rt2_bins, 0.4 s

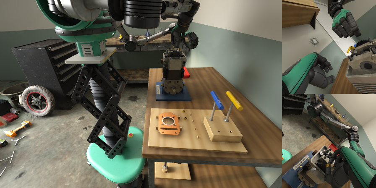R 422 50 1068, 0 4 -100, -18 98 4, 3, tips 17 33 106, 18 59 108, 6 44 68, -10 41 60, -22 40 55. L 534 166 1041, 32 -49 -81, -42 69 -59, 16, tips 15 -31 124, 21 -62 125, 4 -62 125, -12 -63 122, -28 -65 109. Base. Camera 313 -736 1242, -11 85 -51, 99 9 -6

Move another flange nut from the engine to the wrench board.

0 141 60 114 127 127 81 254 128 128 128 128 128 128 128 128 128 128 128 128 128 128 128 128 128 128 128 128 128 212 128 128 128 128 128 128 128 128 128 128 128 128 128 128 128 128 128 128
